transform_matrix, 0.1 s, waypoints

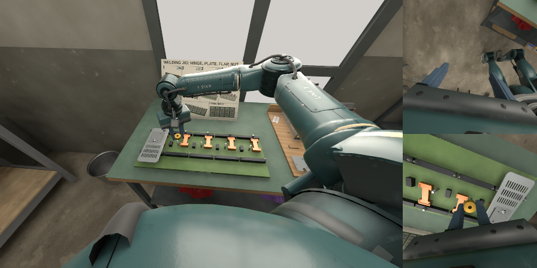R 489 -107 92, -1 0 -100, -2 100 0, 26. L 309 331 210, 0 0 -100, -35 -94 0, 94. Base. Head -25 46. Camera 102 -34 492, 63 -30 -72, -43 -90 0
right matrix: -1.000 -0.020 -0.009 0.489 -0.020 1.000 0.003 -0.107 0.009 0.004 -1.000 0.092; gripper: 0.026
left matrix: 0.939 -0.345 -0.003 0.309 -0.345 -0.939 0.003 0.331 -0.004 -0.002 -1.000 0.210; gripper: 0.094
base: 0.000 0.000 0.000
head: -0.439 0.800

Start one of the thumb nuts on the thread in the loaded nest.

right matrix: -0.977 -0.214 0.004 0.525 -0.214 0.977 0.008 -0.057 -0.005 0.007 -1.000 0.094; gripper: 0.013
left matrix: 0.939 -0.345 -0.003 0.309 -0.345 -0.939 0.002 0.331 -0.004 -0.001 -1.000 0.210
head: -0.435 0.800
